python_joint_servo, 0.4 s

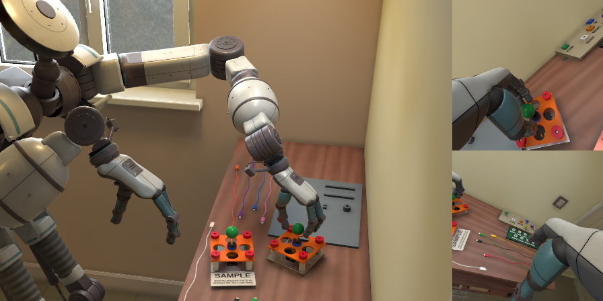R joints 82 65 -29 126 -113 98 -135, 618 -331 319, 0 0 -100, 100 0 0, 119, tips 21 -14 152, 30 130 154, 6 130 155. L joints 124 37 -109 97 60 -58 71, 840 102 111, 0 -1 -100, -100 3 0, 44, tips 22 -26 153, 34 -90 154, 9 -90 154. Torso joints 465. Base. Camera 1216 -1279 1059, -35 82 -45, 92 40 1
right.servo_j([1.438, 1.135, -0.509, 2.196, -1.967, 1.719, -2.359])
right.gripper.move(0.119)
right.move_thumb(0.021, -0.014, 0.152)
right.move_index(0.030, 0.130, 0.154)
right.move_middle(0.006, 0.130, 0.155)
left.servo_j([2.156, 0.645, -1.905, 1.685, 1.041, -1.009, 1.243])
left.gripper.move(0.044)
left.move_thumb(0.022, -0.026, 0.153)
left.move_index(0.034, -0.090, 0.154)
left.move_middle(0.009, -0.090, 0.154)
torso.move(0.465)
base.move(0.000, 0.000, 0.000)

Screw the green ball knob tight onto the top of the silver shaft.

right.servo_j([1.443, 1.134, -0.508, 2.196, -1.965, 1.721, -2.359])
left.servo_j([2.154, 0.473, -1.902, 1.593, 1.060, -1.489, 1.887])
left.gripper.move(0.043)
torso.move(0.464)
